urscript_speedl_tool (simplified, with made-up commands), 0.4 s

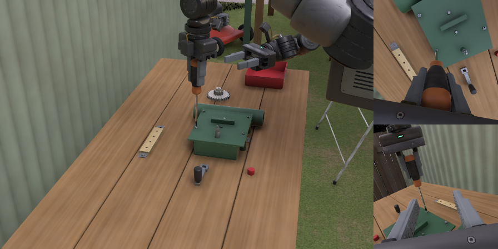R 140 530 1321, -84 0 -55, -55 0 84, 54. L 21 514 1163, -3 100 -2, 59 1 -80, 29. Base. Camera 721, -1 49 87, 100 1 0

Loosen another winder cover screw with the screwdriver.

right: speedl(in_tool([0.000, 0.000, 0.000, 0.00, 0.00, 0.00]), a=5)
right: rq_move(129)
left: speedl(in_tool([0.001, -0.001, 0.020, 0.02, 0.00, 0.55]), a=5)
left: rq_move(254)
set_base([0.000, 0.000, 0.000])
